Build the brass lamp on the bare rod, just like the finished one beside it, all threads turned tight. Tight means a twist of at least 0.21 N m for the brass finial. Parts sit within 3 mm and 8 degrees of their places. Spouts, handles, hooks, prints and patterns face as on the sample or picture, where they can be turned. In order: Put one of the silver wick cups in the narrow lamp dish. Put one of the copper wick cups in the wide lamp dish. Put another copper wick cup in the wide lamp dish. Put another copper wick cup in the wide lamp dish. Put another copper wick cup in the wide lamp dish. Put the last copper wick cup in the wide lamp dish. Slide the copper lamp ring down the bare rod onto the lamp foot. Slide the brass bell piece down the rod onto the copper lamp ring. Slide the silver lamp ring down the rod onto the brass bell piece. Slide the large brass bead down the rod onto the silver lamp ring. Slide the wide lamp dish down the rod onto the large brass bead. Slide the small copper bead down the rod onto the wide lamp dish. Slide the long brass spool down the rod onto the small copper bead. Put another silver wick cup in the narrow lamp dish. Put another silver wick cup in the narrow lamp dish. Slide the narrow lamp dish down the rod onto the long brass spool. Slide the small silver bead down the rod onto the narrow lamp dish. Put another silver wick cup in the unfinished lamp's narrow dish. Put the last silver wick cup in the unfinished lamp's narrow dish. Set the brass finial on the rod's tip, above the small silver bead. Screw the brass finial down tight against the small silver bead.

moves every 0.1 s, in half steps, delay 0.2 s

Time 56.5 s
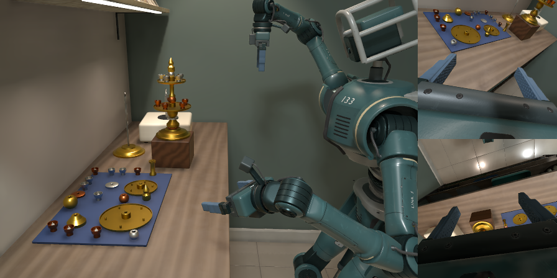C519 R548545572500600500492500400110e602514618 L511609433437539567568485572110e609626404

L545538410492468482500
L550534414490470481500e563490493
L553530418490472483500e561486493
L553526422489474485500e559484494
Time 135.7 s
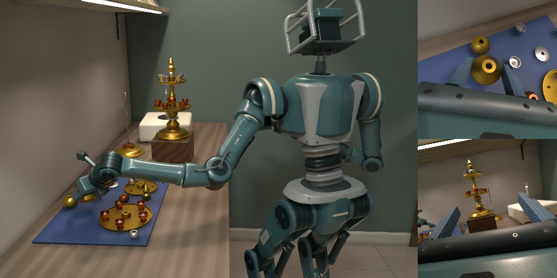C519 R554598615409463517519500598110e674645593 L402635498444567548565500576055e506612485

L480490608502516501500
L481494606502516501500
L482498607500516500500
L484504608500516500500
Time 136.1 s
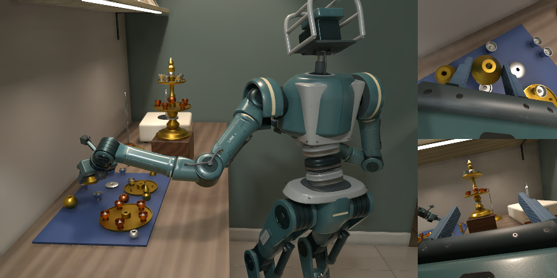C519 R554598615409463517519500598110e674644593 L398631524451567556575500566055e497610491

L486506609500516500500
L489508608500516500500
L492508609500514500500e463496543
L495506608502514501500
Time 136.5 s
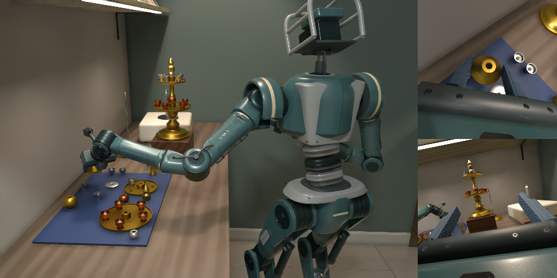C519 R554598615409463517519500598110e674644593 L395632545458567561582500557055e490609496

L497504609502516501500
L499500608500518500500
L503494609500518500500
L508486609500518500500
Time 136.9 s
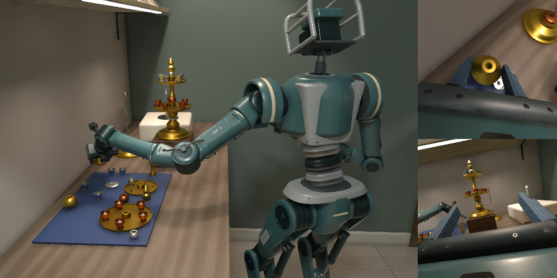C519 R554598615409463517519500598110e674645593 L393634569465567565588499547055e482607506

L509472605502518501500
L512458598502518501500
L513444585500516500500
L514432572500516500500
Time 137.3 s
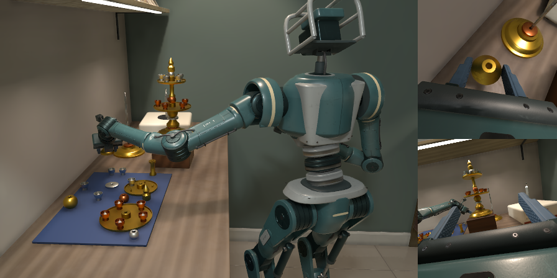C519 R554598615409463517519500598110e674645593 L395630595475567570594499534055e472598520

L513422559502516501500
L513416548502514501500
L512412539500512500500
L511408532500510500500
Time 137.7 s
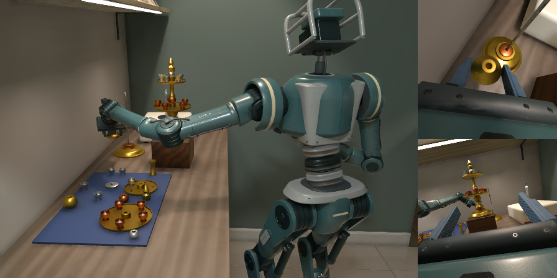C519 R554598615409463517519500598110e674645593 L397618609483567572597500523055e468592527

L510406528502510501500
L512404524502510501500
L511404526502508501500
L511406531502506501500
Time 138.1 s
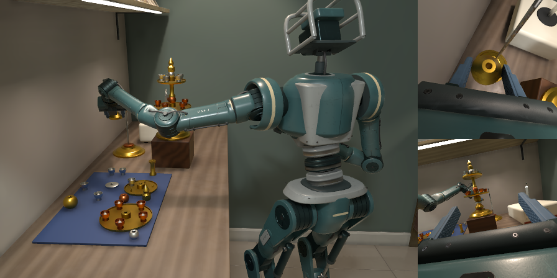C519 R554598615409463517519500598110e674645593 L400599616489567573599500515055e466586537

L517414548502506501500
L521424565500506500500
L521444571500506500500
L518464563
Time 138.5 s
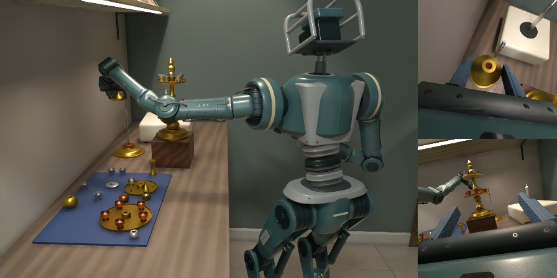C519 R554598615409463517519500598110e674645593 L402580623493567574600499510055e465577550

L510492539
L505512515502500501500
hold
hold
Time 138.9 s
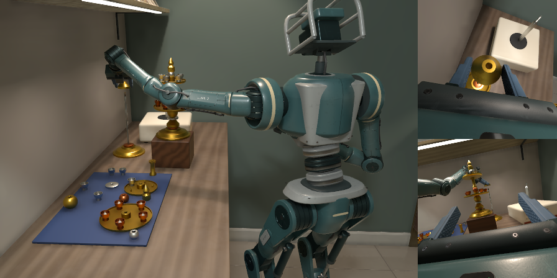C519 R554598615409463517519500598110e674645593 L406573636495567574600499507055e467569562

L500498500
L500500500
hold
hold
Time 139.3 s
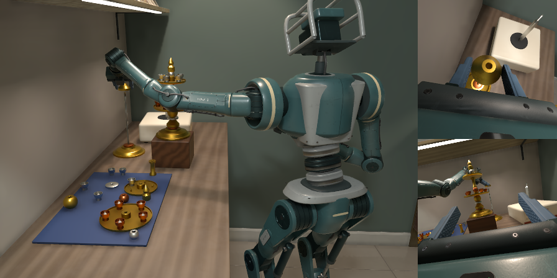C519 R554598615409463517518500598110e674645593 L406574636495567574600499507055e467571561

L503506499
L503516499
L500520500
L500518500
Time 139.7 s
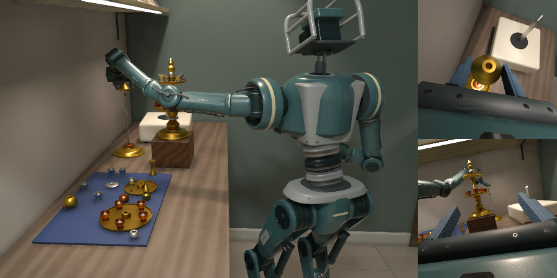C519 R554598615409463517518500598110e674645593 L406575636495567574600500507055e467572561

L500510500
hold
hold
hold
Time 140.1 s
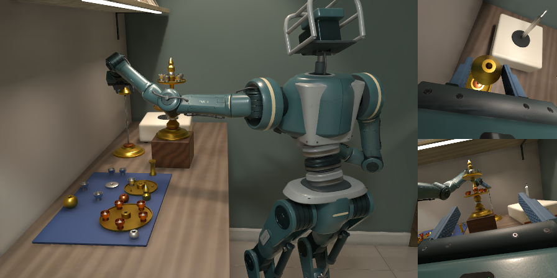C519 R554598615409463517518500598110e674645593 L406579636495567574600499507055e467575559

L500510500
L500518500
L501520498
L501514498
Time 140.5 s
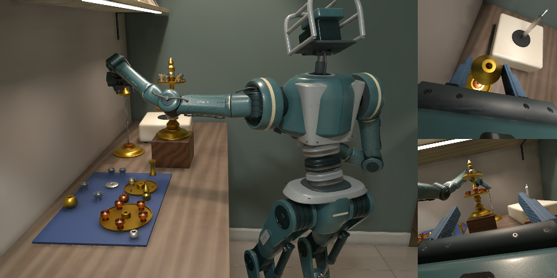C519 R554598615409463517518500598110e674645593 L406580636495567574600500507055e467575559

hold
hold
hold
L500510500
L500524500
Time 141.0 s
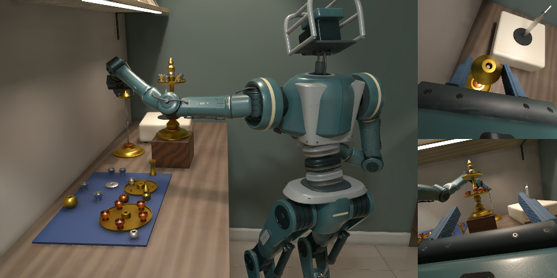C519 R554598615409463517518500598110e674645593 L406583636495567574600499507055e466577558

L500546500e500532494
L500564500e503542486
L500582500
L501590498
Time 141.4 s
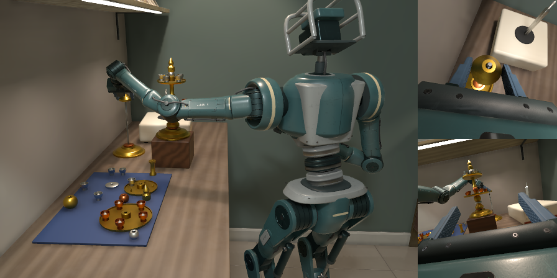C519 R554598615409463517518500598110e674645593 L406590636495567574600499507055e467583556

L501594498
L500594500
L500594500
L500594500
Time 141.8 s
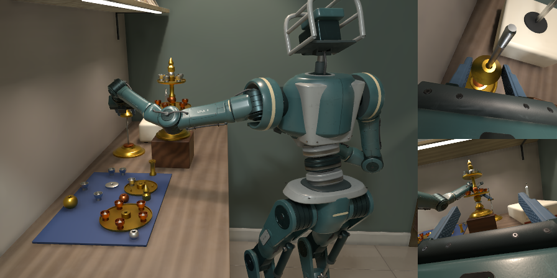C519 R554598615409463517518500598110e674644593 L406610636495567574600500507055e468592551

L500588500
L500580500
L501560498
L501540498
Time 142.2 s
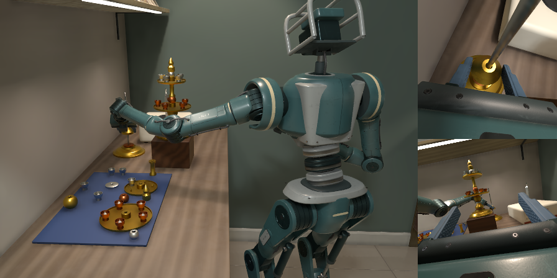C519 R554598615409463517518500598110e674644593 L406627636495567574600499507055e469598551

L500524500
L502518501
hold
hold
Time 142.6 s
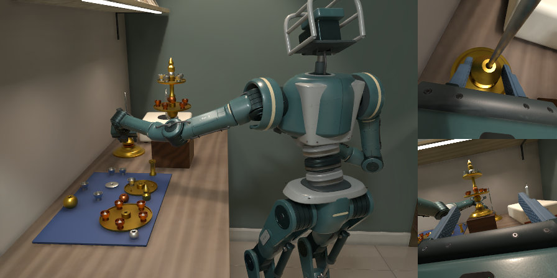C519 R554598615409463517518500598110e674644593 L406637636495567574600499507055e471601552

L500502500498500499510
hold
L500502500
hold
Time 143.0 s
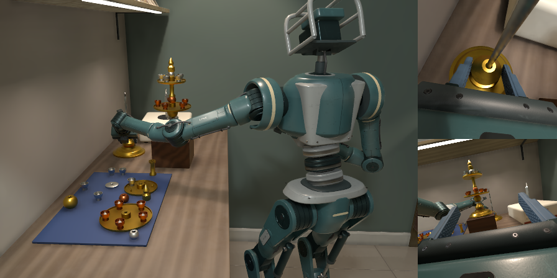C519 R554598615409463517518500598110e674644593 L406639636495567574600499507059e471601553

L501498498
L501492492
L500482483
L501468470
